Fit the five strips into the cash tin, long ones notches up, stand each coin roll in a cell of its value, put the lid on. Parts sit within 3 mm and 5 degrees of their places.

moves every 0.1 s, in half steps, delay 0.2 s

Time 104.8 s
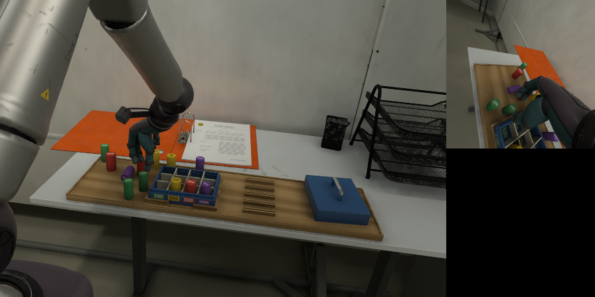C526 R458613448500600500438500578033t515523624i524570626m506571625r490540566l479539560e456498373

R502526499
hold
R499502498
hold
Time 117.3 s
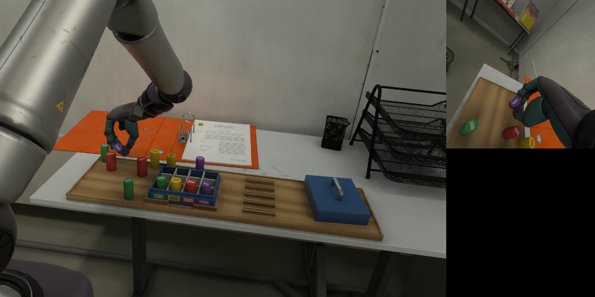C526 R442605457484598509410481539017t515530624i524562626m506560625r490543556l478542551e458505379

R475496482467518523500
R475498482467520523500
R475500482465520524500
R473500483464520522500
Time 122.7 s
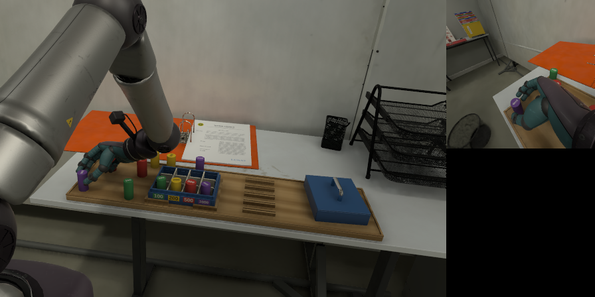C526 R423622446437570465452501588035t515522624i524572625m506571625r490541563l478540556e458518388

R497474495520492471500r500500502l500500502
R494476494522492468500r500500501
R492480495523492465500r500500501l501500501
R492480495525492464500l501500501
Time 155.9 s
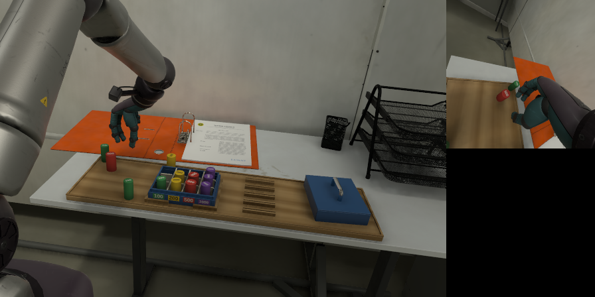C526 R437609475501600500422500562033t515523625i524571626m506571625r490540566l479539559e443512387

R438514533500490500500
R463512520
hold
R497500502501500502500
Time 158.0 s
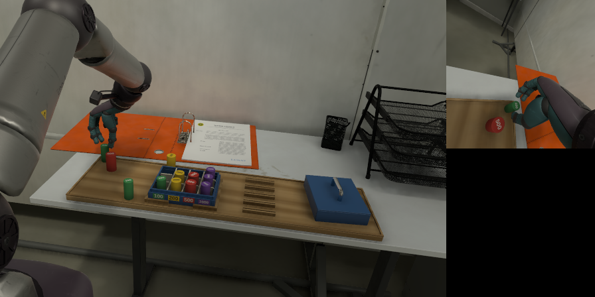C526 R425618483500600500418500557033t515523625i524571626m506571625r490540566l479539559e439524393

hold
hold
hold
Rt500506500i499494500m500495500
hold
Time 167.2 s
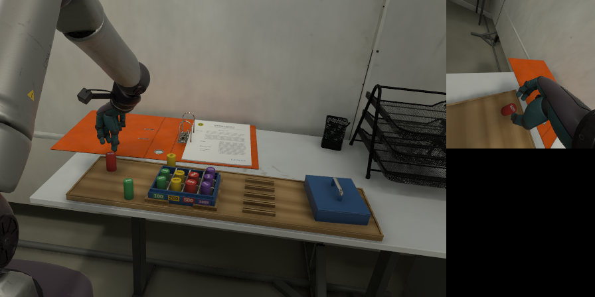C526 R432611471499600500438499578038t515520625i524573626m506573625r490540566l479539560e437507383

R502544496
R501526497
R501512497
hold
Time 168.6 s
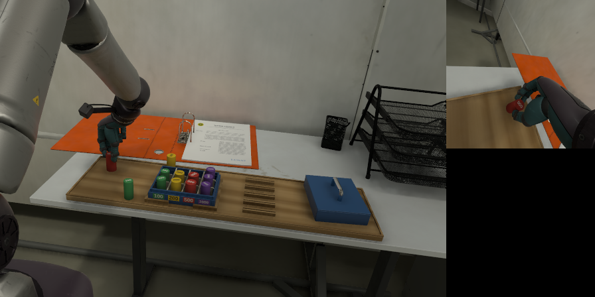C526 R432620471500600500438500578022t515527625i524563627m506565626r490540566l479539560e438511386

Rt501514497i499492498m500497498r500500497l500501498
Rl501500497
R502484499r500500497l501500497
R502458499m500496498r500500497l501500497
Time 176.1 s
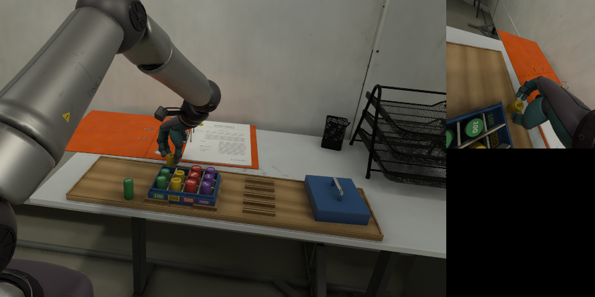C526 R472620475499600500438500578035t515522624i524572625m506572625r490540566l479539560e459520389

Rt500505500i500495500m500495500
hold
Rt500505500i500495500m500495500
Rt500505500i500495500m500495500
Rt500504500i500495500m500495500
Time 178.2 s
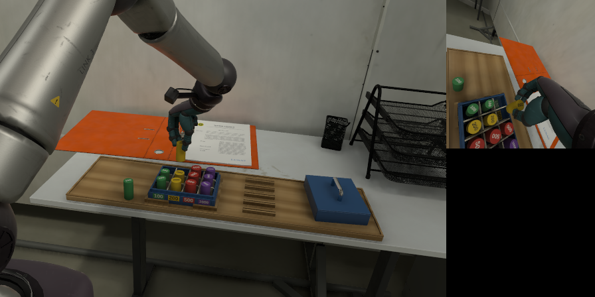C526 R481604460500600501438499578018t515529624i524562625m506563625r490541558l479540552e460505378

Rr499501499l500501499
hold
hold
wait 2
R497522499503500498500
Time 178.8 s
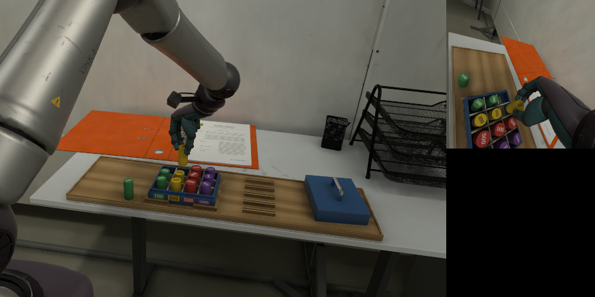C526 R482605459500600501438499578018t515529624i524562625m506563625r490542556l478542551e461505378

R496544498505500497500
R496560498
R499560498
R501552497502502499500
R501540497
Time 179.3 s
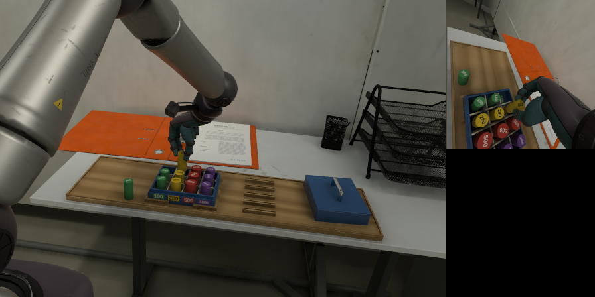C526 R481612459501600503438498578018t515530624i524562625m506563625r490542556l478542551e462508380

R501522497
R499510498i500496500m499495498r500501499
hold
hold
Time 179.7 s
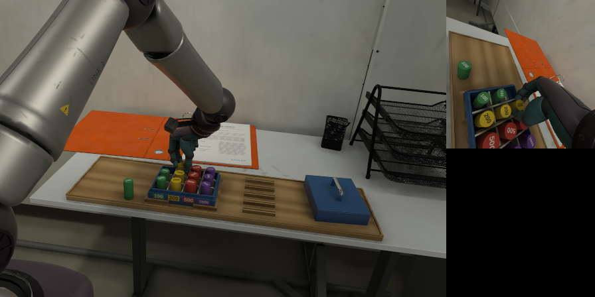C526 R481619459502600504438498579018t515530624i524562625m506563625r490542556l478542551e463511382

hold
Rt501507498i499497498m500496498
Rt500502500i500499500m500499500
Rt500499500i500501500m500501500
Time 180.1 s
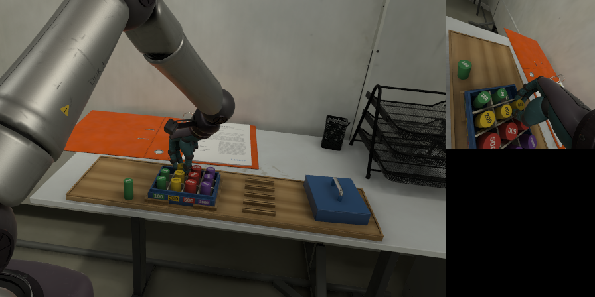C526 R481619459502600504438498579018t515530624i524562626m505563625r490543556l478542551e463511382

Rt500497500i500503500m500503500
Rt500495500i500505500m500505500
Rt500493500i500510500m500508500r500498504l500499504
Rt500496500i500507500m501505500r500499504l500499503
Ri499503500m501502500r500498507l501498506
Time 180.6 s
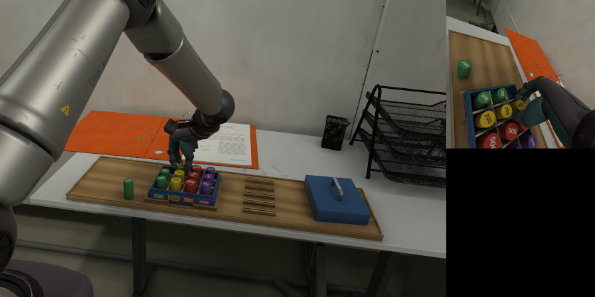C526 R481619459502600504438498579029t515524625i524567626m505569625r490542556l478541551e463511382

R499494498l501499503
R498468497r500500504
R489444490r500500502l500500502
R459440471t500501500r500500502
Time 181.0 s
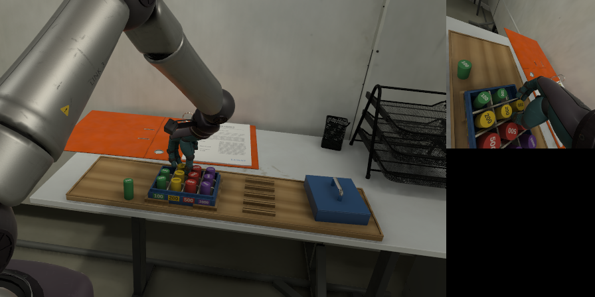C526 R481618459502600504439498579034t515522625i523571626m506571625r490541563l479540556e463510381

R426454449498498501500r500500502e462436457
R401476434497498502500r500500502l500500502e457436453
R394488427495500503500e460442454
R396498430l501500501
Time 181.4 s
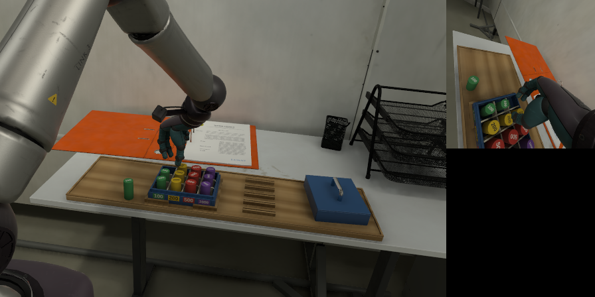C526 R471610452501600503438498579033t515523625i523571626m506571625r490541566l478539558e457500375

R407500437497500502500
R425508447
R445512461
R467512476498500501500
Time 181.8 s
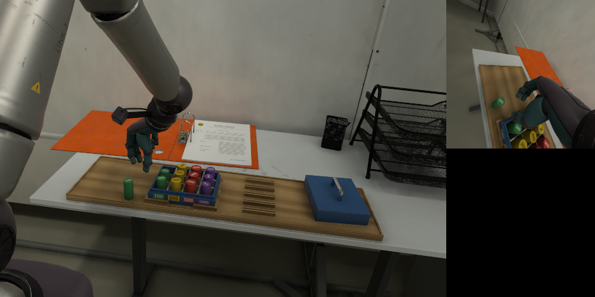C526 R455610442500600501438499579033t515523625i523571626m506571625r490541566l479539559e451492368

R485506488
hold
hold
hold
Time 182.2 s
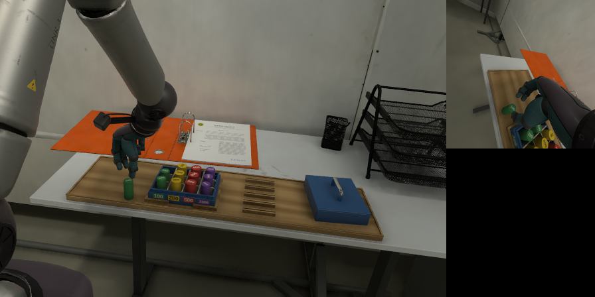C526 R450611439500600500438499579033t515523625i523571626m506571625r490541566l479539559e450492367

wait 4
R502500499
hold
hold
hold
R502518499
R503536498
R503546498
R503542498
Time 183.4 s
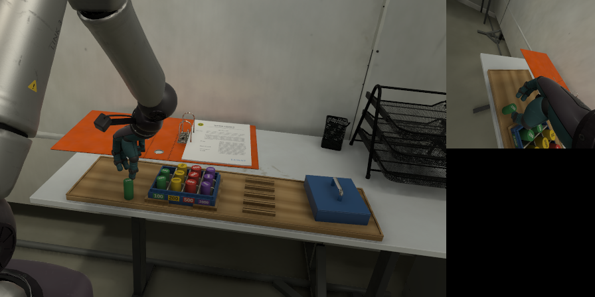C526 R451614439500600500438500579033t515523625i523571626m506571625r490541566l479539559e451493369

R501528497
R501512497500500500500
hold
hold
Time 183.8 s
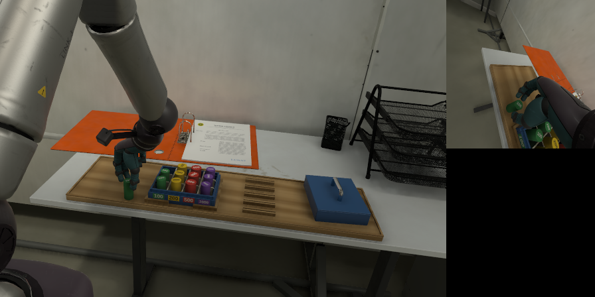C526 R451620439500600500438500579033t515523625i523571626m506571625r490541566l479539559e453496372

hold
Rt500505500i500493500m500495500
hold
Rt500505500i500493499m500495500
R499500498t500505500i500493499m500495500
Rt500504500i500494500m500495500
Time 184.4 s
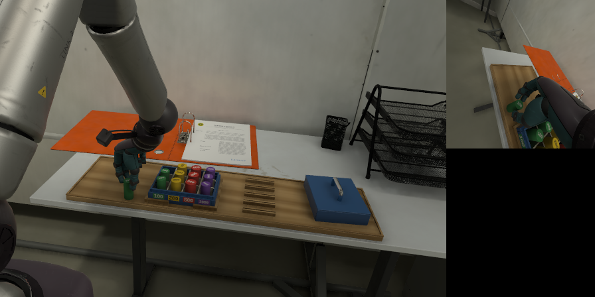C526 R451620439500600500438500579023t515527625i523565626m506566625r490541566l479539559e453496372

Rt499500500i501500500m500495500
Ri500501500m500495500
Rt500505499i499496499m500499500
Rt501511498i499493499m500498499r500500498l500500499
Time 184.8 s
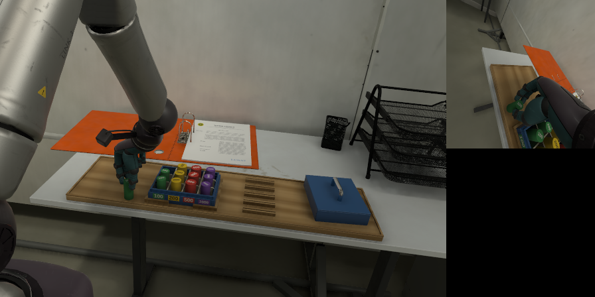C526 R451620439500600500438500579019t515528625i524562626m506562626r490541566l479539559e453496372

Rr500500497l500500497
R502482499t501511497i499494498m500496498
R502454499r500500497l501500497
R510426508r500500497l501501498
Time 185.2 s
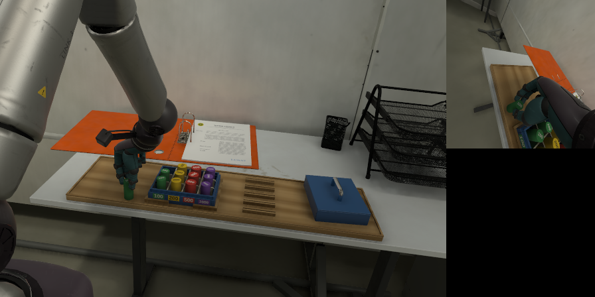C526 R451620438500600500438500579017t515530625i524561626m507562626r490541564l479539557e453496372

R525408522t502510497l501501498
R547418546r500500497l500500498
R570446568e515518517
R579476579500500500500r500501497l500500498
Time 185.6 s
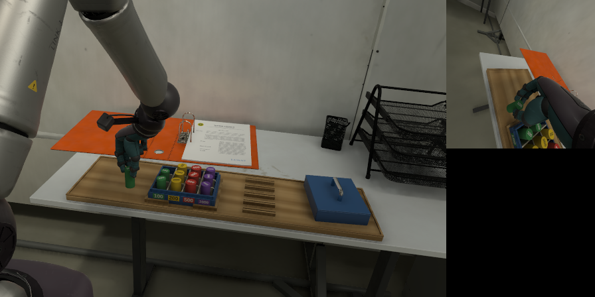C526 R454608441500600501438499579016t515530624i524561626m507561625r490541561l479540555e449491367

R581494579
R570502568503500501500t502512497i499493498r500501497l500501498
R556508553t502513497i499492498m499495498r500501498
R538510535t502514496m499494497l500501499
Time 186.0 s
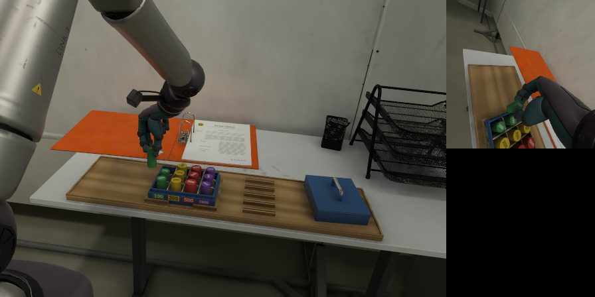C526 R466603454500600500438500579016t515530624i524561626m507561625r490541558l479540553e454499374

Ri498491497r500501499l500501499
Rr499501499
R502500499502500499500m500495498
hold
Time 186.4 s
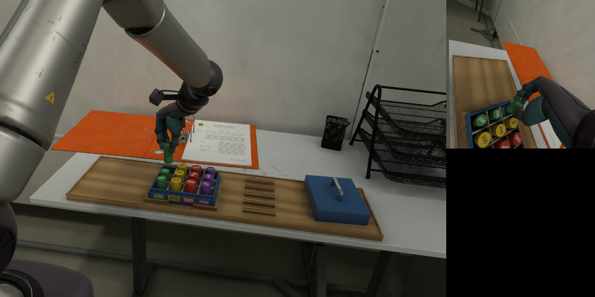C526 R472605460499600501438499579015t515531624i525560626m506561625r490542556l478542551e457503378

hold
hold
hold
R499520498499500503500
R499542498498500504500
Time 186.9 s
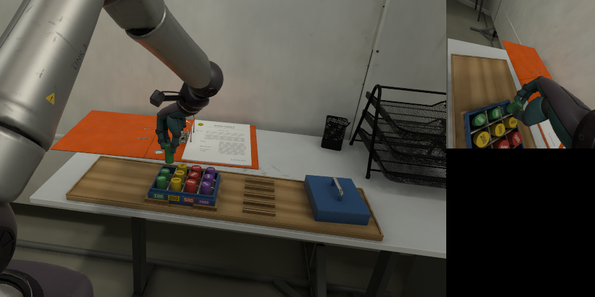C526 R473605460500600502438499579015t515530624i524560626m506561625r489543556l478542551e457503378

R502558499498500504500
R502558499
R499550498
R498540497
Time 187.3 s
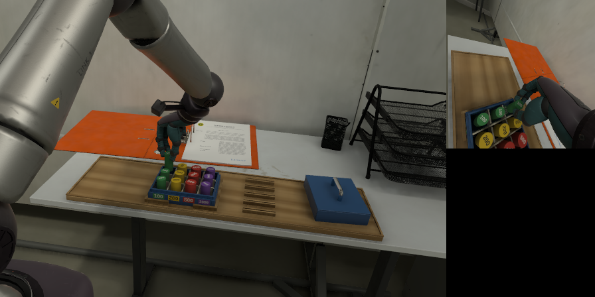C526 R473613460498600500438498579015t515530624i524560626m506561625r489543556l478542551e459508381

R499524498
hold
hold
hold
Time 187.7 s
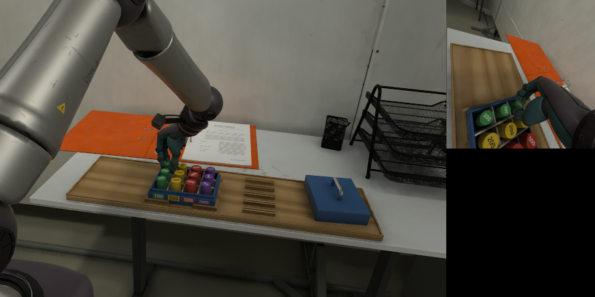C526 R473619460498600500438498579015t515530624i524560626m506561625r489543556l478542551e460511383

Rt501510498i498493498m500497499
Rt500503499i499498499m500499499
Rt500499500i500501500m500501500
Rt500497500i500503500m500503500
Rt500495500i500505500m500505500
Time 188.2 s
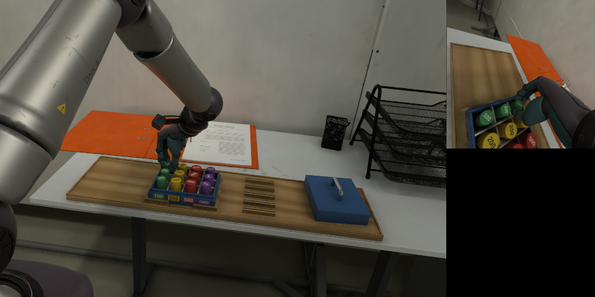C526 R473619460498600500438498579018t515529625i524562626m506562625r489543556l478542551e460511383

Rt500494499i500509499m500508500r500500503l500498504
Rt500497500i500506500m500505501r500499504l500499503
Ri500503500r501498507l501498506
R501494497t500501500r500499504l501500503
R501468497498502501500r500501503l500500503
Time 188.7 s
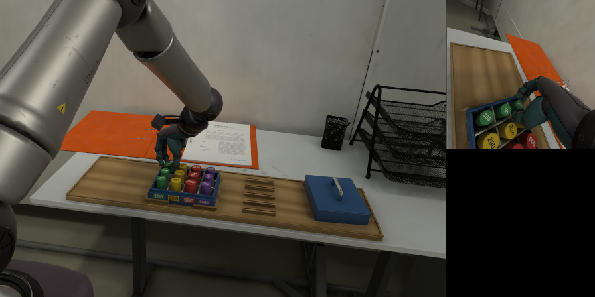C526 R473619460498600500438498579031t515524624i524570626m506569625r490542559l478540554e460511383

R508440498498506501500r500500502l500500502e495470480
R537428496499516503500r500500502
R574436490499524503500
R608458485499532503500r500500501l501500501
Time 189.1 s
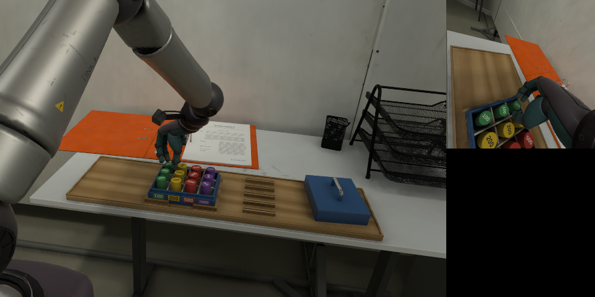C526 R473613460497600500440499580030t515525624i524569626m506569626r490541564l478540558e459507380

R624478485498534504500r500499501
R632494485498534504500
R636500485498534504500r500499501l500499501
R635500483499534503500e554530500
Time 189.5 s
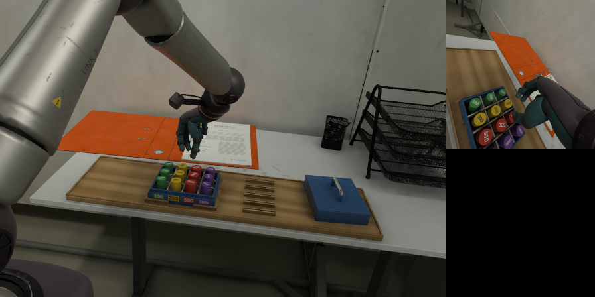C526 R491606458495600500455498589030t515525624i524569626m506569626r490541565l479540559e465507378

R635500483499536503500e555532497
R633498484499536503500e555536497
R633498484498534504500e554542500
R632498485498534504500e556546499
